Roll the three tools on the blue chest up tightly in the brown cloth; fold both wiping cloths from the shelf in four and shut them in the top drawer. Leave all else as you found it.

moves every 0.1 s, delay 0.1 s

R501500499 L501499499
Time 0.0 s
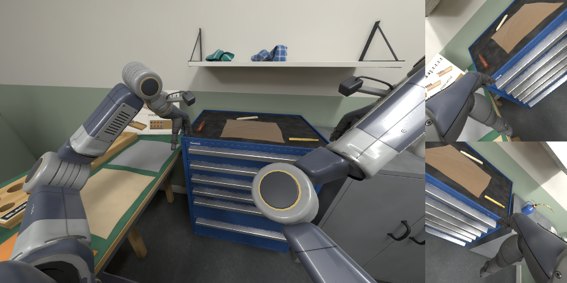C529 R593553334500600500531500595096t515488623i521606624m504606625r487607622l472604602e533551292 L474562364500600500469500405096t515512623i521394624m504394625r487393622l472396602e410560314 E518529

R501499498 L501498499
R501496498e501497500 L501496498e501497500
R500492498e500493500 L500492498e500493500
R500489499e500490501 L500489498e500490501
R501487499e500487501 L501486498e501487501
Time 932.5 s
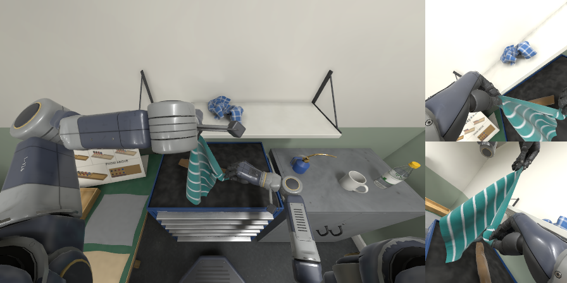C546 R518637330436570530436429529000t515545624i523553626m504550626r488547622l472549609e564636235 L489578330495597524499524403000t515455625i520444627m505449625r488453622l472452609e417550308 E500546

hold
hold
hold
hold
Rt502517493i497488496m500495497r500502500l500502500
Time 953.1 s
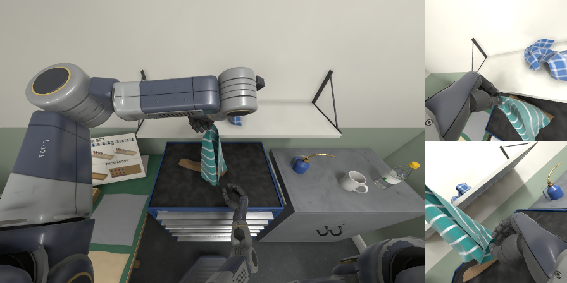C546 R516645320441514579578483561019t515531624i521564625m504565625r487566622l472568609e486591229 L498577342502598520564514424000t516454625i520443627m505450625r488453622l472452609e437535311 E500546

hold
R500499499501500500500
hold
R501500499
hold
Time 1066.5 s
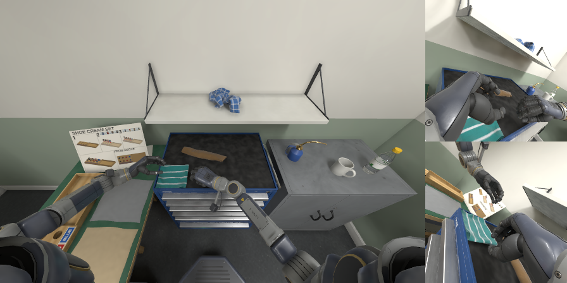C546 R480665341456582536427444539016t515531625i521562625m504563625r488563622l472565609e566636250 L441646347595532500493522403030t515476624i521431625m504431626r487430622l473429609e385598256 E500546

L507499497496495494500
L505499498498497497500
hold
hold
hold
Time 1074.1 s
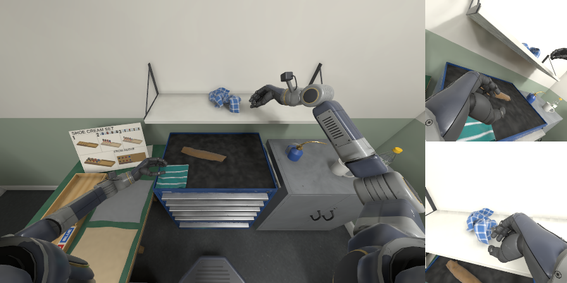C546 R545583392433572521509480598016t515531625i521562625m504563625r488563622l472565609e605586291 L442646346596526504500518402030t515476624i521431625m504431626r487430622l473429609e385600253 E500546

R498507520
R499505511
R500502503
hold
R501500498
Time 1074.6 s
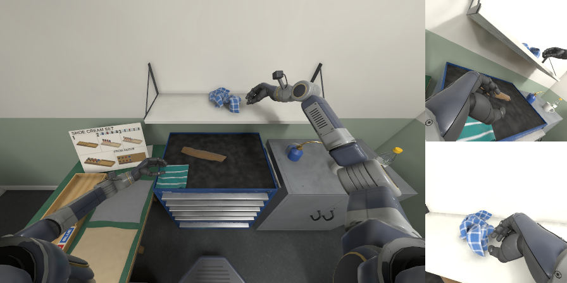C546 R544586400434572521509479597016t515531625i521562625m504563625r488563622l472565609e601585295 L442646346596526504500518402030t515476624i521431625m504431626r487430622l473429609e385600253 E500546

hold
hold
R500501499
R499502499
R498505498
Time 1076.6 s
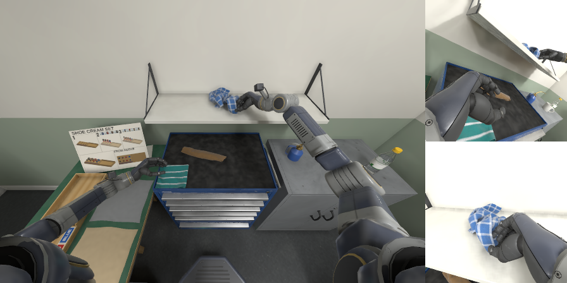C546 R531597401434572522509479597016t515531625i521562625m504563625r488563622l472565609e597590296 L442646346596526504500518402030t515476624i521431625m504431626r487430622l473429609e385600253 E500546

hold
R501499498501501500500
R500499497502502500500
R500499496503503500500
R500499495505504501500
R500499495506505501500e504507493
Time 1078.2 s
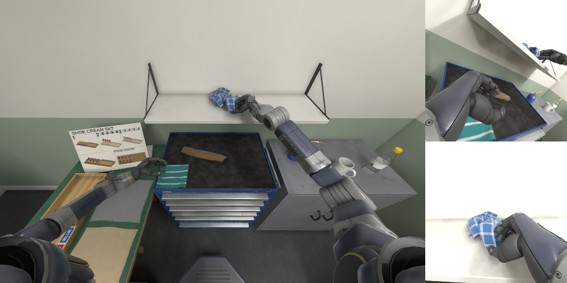C546 R528596399438565545525462589016t515531625i521562625m504563625r488563622l472565609e595601291 L442645346596526504500518402030t515476624i521431625m504431626r487430622l473429609e385600253 E500546

hold
hold
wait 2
R501500499499499500500
R501501500498498501500
R502501500497497501500
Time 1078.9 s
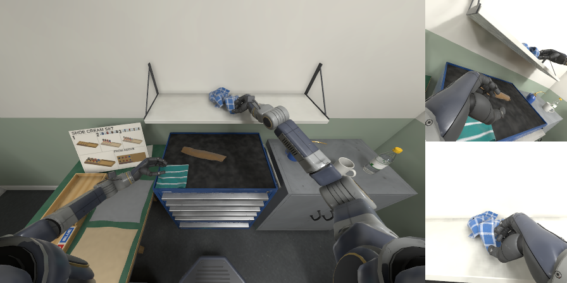C546 R528596399437565543524464590016t515531625i521562625m504563625r488563622l472565609e596600291 L442645346597526504500518402030t515476624i521431625m504431626r487430622l473429609e385600253 E500546

R502502500496496501500
R501501500496496502500e505486505
R499500500497497502500
R498499500
R496500499
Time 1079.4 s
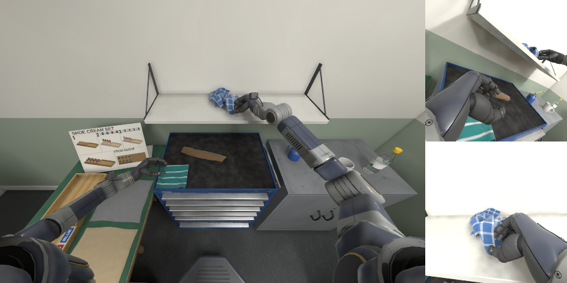C546 R528597399433566535520470593016t515531625i521562625m504563625r488563622l472565609e597595293 L442646346596526504499518402030t515476624i521431625m504431626r487430622l473429609e385600253 E500546

R496499498
R497499498
hold
hold
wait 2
Rt500506500i500495500m500495500r500495500l500496500
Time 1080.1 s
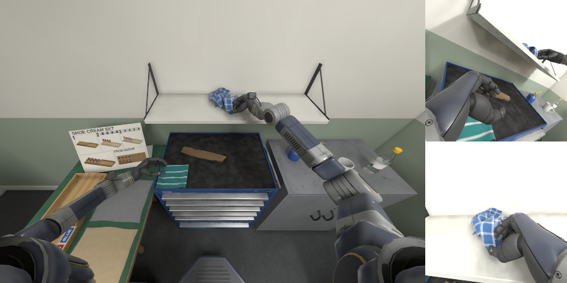C546 R526597399433566535520470593016t515531625i521562625m504563625r488563622l472565609e597595293 L442646346596526504500518402030t515476624i521431625m504431626r487430622l473429609e385600253 E500546

R500499498
Rt500506500i500494500m500495500r500495500l500496500
Rt500505500i500494500m500495500r500495500l500496500
R500500499t500505500i500494500m500495500r500495500l500496500
Rt500505500i500494500m500495500r500495500l500496500
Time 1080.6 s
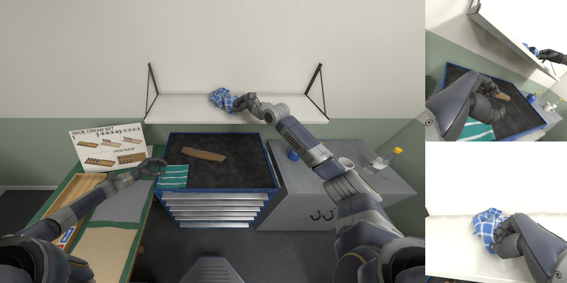C546 R526597399433566535520470593000t515539625i521554626m504555625r487555622l472558609e597595293 L442646346596526504500518402030t515476624i521431625m504431626r487430622l473429609e385600253 E500546

Rt500506500i500493499m500495500r500495500l500495500
Rt500507499i500493498m500495500r500495500l500495500
Rt500508499m500494500r500495500l500495500
Rt500509497i499493498m501498499r500496500l500495500
Rt501519494i498488496m501495498
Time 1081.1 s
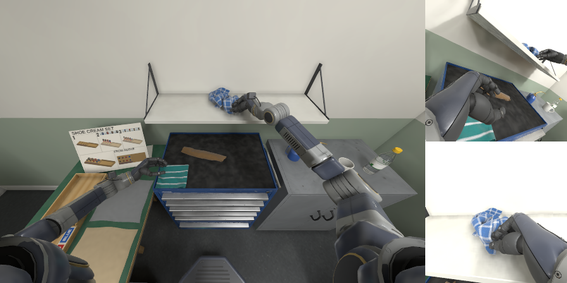C546 R526597400433566535520470593000t515540626i522552626m503550626r487548622l473551609e597595293 L442646346596526504500518402030t515476624i521431625m504431626r487430622l473429609e385600253 E500546

Rt502525490i498485494m501493496
Rt503528489i498484493
R500500498t503530488i496483493m501492496
Rt504532486i496482492m501491496
R499500498t506532485i500480491m501491495
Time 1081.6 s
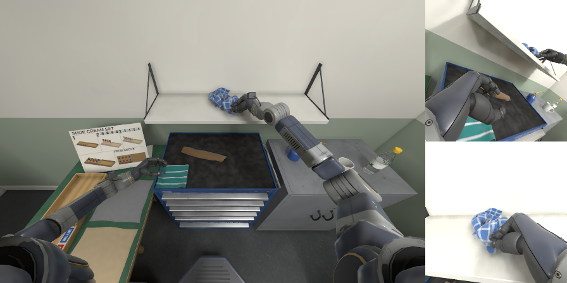C546 R526597399433566535520470593000t514544625i523550626m504549626r487547622l473549609e597595293 L442646346596526504500518402030t515476624i521431625m504431626r487430622l473429609e385600253 E500546

Ri496482492
Rt505531485
hold
hold
Rt505530486
hold
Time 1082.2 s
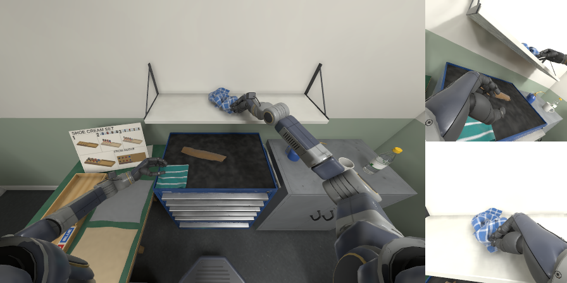C546 R526597399433566535520470593000t513547624i523550626m502551627r487547622l473549609e596595294 L442646346596526504500518402030t515476624i521431625m504431626r487430622l473429609e385600253 E500546

hold
hold
hold
hold
hold
hold
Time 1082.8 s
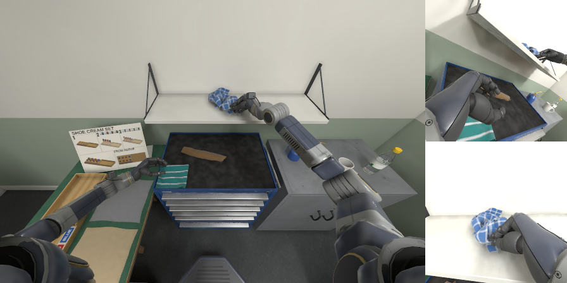C546 R526597399433566535520470593000t513548624i523550626m502552627r487547622l473549609e596595294 L442646346596526504500518402030t515476624i521431625m504431626r487430622l473429609e385600253 E500546

hold
hold
hold
hold
hold
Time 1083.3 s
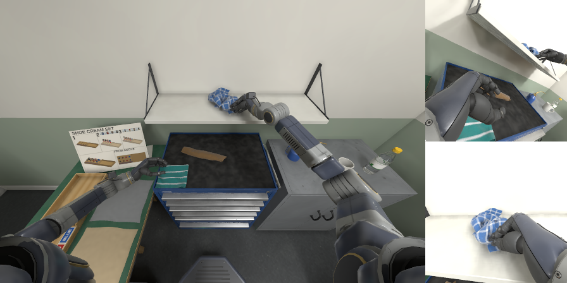C546 R526597399433566535520470593000t513548624i523550626m502552627r487547622l473549609e596595294 L442646346596526504500518402030t515476624i521431625m504431626r487430622l473429609e385600253 E500546

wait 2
R501498499
R501496498
R501493497t505525488i496483492m503488494
R501490496t504517493i497488495m502490495
R502489495t503513495i497490496m501491496
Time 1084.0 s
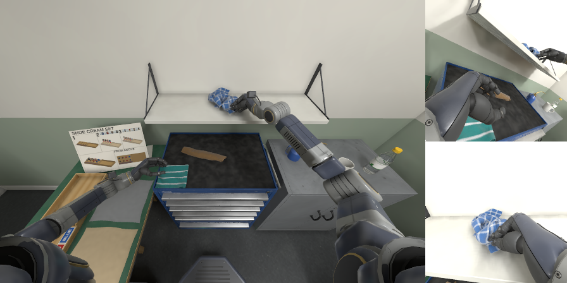C546 R526595399433566535520470593000t513548624i523550626m504553628r487547622l473549609e597595293 L442646346597526504500518402030t515476624i521431625m504431626r487430622l473429609e385600253 E500546

R502487494
R502486494
R502487495t504515494i498488495
R501489496t504514495i499489496
R501490496
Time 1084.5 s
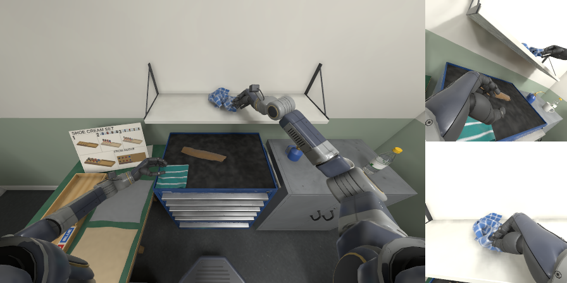C546 R526588397433566535520470593000t512547624i522550626m502552628r487547622l472549609e598593294 L442646346596526504500518402030t515476624i521431625m504431626r487430622l473429609e385600253 E500546

R501492496
R501495497
R501497498
hold
hold
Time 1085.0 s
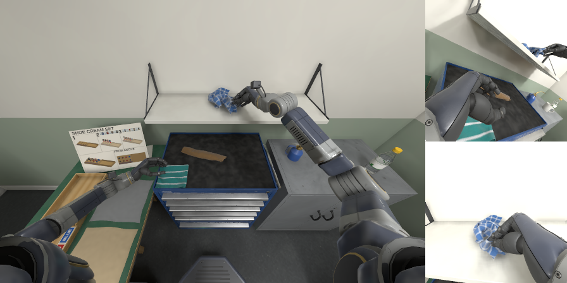C546 R527586396433566535520470593000t512546624i523550626m502552628r487547622l472549609e599592294 L442646346596526504500518402030t515476624i521431625m504431626r487430622l473429609e385600253 E500546

hold
R501498498
R501497498500500499500
R500493498500500498500e501491504
R499490498500500498500e501489505
R499486497500500497500e500490505
R499484497500500497500e500487506
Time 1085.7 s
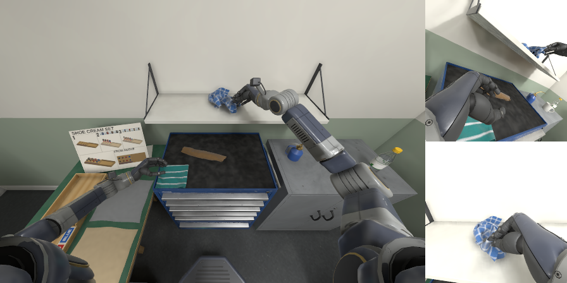C546 R526583396435568535519469593000t512546624i523550626m502552628r487547622l472549609e599588296 L442646346596526504500518402030t515476624i521431625m504431626r487430622l473429609e385600253 E500546

R498480496501500496500
R497478494501500495500
R496475492501500494500
R496475491500501493500
R495475490500501493500
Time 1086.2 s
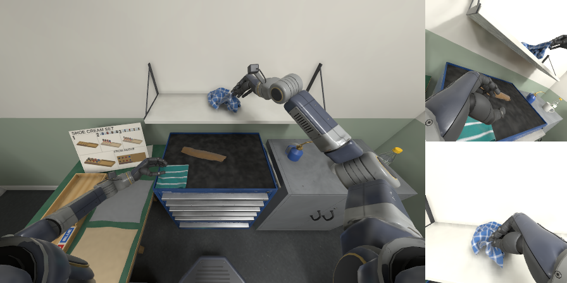C546 R525571393442573536516467593000t512546624i523550626m502552628r487547622l472549609e599578299 L442646346596526504500518402030t515476624i521431625m504431626r487430622l473429609e385600253 E500546

R494476488501500493500e499476506
R494478485501500493500e499476505
R494480483500501493500e500479503
R493481481500500494500
R493483480501500494500
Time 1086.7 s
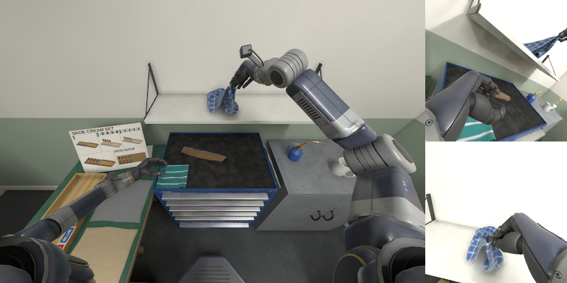C546 R521559386453580537513464592000t513546624i523550626m502552628r487547622l472549609e599566301 L442646346597526504499518402030t515476624i521431625m504431626r487430622l473429609e385600253 E500546

R492485479501500494500
R492486478500500494500t504516495i497489496
R492487477500501494500
R492489476500501494500t504514495i497490496e497481501
R492492476500500494500t504517493i498488495m502491495e498483500
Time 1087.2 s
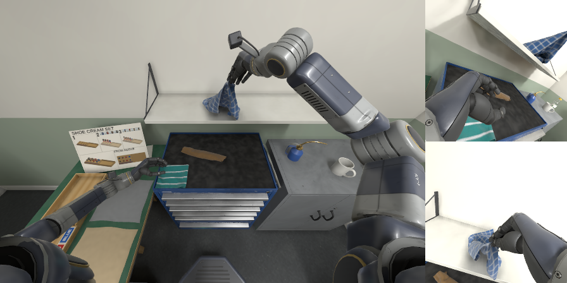C546 R517552375463584539509462592000t512547624i522550626m502552628r487547622l472549609e598556302 L442646346597526504499518402030t515476624i521431625m504431626r487430622l473429609e385600253 E500546

R492494475500500494500t505520492i498486494m502490495e496485501
R491497474500500495500t504514495i499489496m502492496e495486501
R491499475501500495500t504516494m502491496
R492501475500500494500t504515495m502492496
R492503475500500494500i497491496
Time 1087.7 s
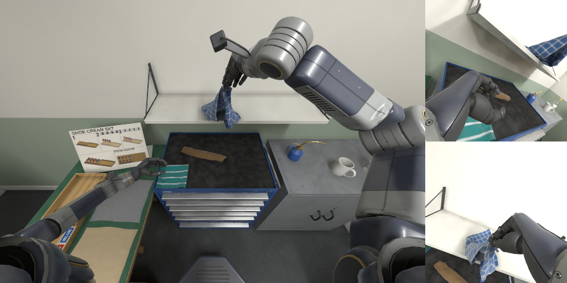C546 R512550362472587540505460592000t513546625i523549625m503552628r487547622l472549609e595549303 L442645346597526504499518402030t515476624i521431625m504431626r487430622l473429609e385600253 E500546

R491504475500500495500
R492506476500501495500
R493507477500500495500e491489502
R493507478500500496500e493491502
R495507481500500496500e493493502
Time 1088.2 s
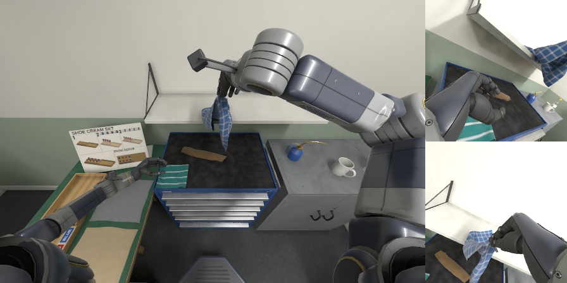C546 R508554349481590540502459591000t513546625i523549625m503552628r487547622l472549609e591544304 L442646346597526504500518402030t515476624i521431625m504431626r487430622l473429609e386600253 E500546

R496507484500500497500
R497506488500500498500
R498504491500500498500
R499503493
R500501495
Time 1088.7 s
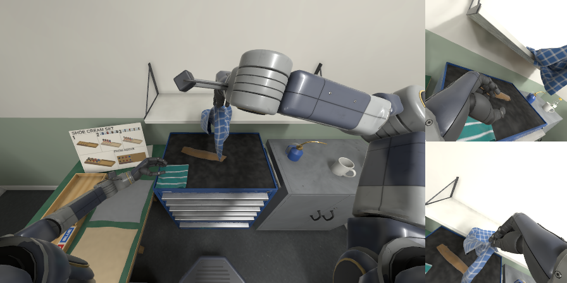C546 R505557342486590540500459591000t513546625i523549625m503552628r487547622l472549609e589542305 L442645346597526504500518402030t515476624i521431625m504431626r487430622l473429609e386600253 E500546

R501500497
hold
hold
hold
hold
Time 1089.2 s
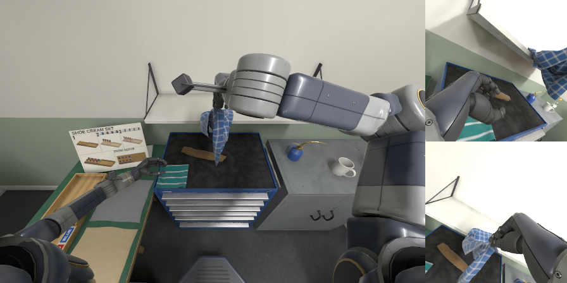C546 R505557342486590540500459591000t513546625i523549625m503552628r487547622l472549609e588542305 L442645346597526504500518402030t515476624i521431625m504431626r487430622l473429609e385600253 E500546

hold
R502499498
hold
hold
hold
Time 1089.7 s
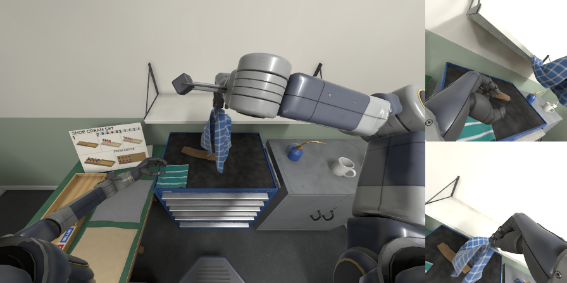C546 R505557342486590540500459591000t513546625i523549625m503552628r487547622l472549609e589542305 L442645346597526504500518402030t515476624i521431625m504431626r487430622l473429609e386600253 E500546

hold
hold
hold
hold
hold
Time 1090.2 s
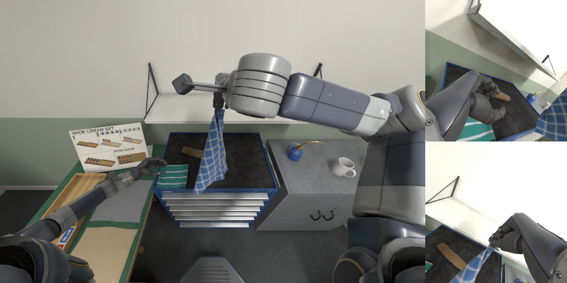C546 R505557342486590540500459591000t513546625i523549625m503552628r487547622l472549609e589542305 L442645346597526504500518402030t515476624i521431625m504431626r487430622l473429609e386600253 E500546

hold
hold
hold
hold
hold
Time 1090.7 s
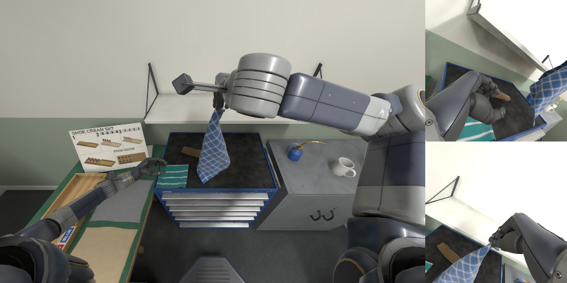C546 R505557342486590540500459591000t513546625i523549625m503552628r487547622l472549609e589542305 L442645346597526504500518402030t515476624i521431625m504431626r487430622l473429609e386600253 E500546

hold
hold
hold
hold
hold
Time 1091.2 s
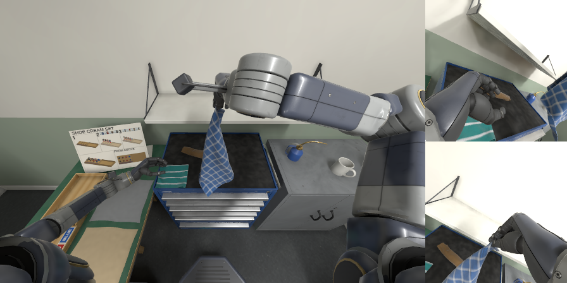C546 R505557342486590540500459591000t513546625i523549625m503552628r487547622l472549609e589542305 L442645346597526504500518402030t515476624i521431625m504431626r487430622l473429609e386600253 E500546

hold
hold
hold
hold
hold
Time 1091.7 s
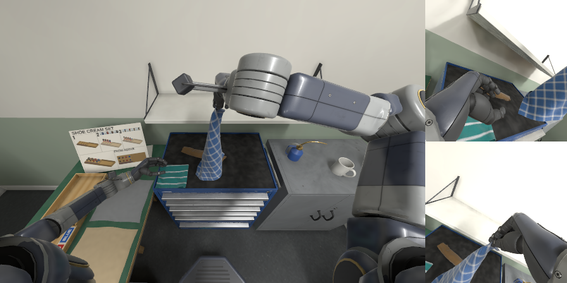C546 R505557342486590540500459591000t513546625i523549625m503552628r487547622l472549609e589542305 L442645346597526504500518402030t515476624i521431625m504431626r487430622l473429609e386600253 E500546

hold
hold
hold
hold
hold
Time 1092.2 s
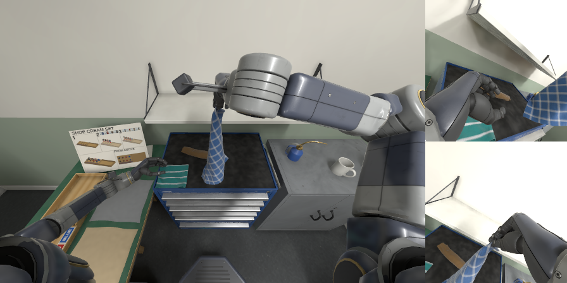C546 R505557342486590540500459591000t513546625i523549625m503552628r487547622l472549609e589542305 L442645346597526504500518402030t515476624i521431625m504431626r487430622l473429609e386600253 E500546

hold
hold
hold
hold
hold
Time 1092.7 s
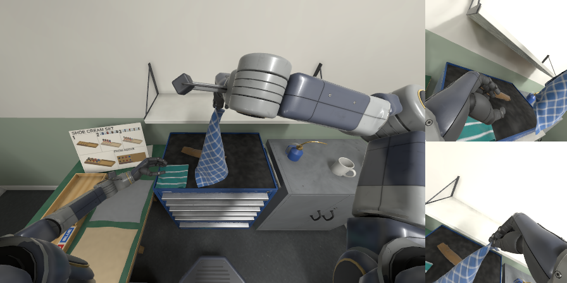C546 R505557342486590540500459591000t513546625i523549625m503552628r487547622l472549609e589542305 L442645346597526504500518402030t515476624i521431625m504431626r487430622l473429609e386600253 E500546

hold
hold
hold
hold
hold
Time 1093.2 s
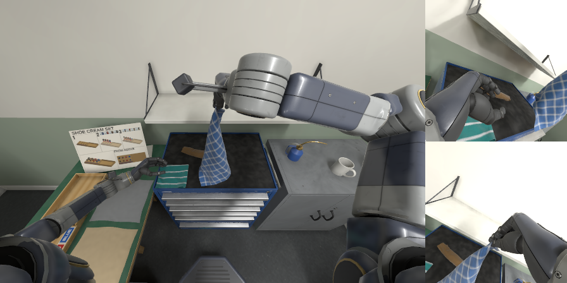C546 R505557342486590540500459591000t513546625i523549625m503552628r487547622l472549609e589542305 L442645346597526504500518402030t515476624i521431625m504431626r487430622l473429609e386600253 E500546

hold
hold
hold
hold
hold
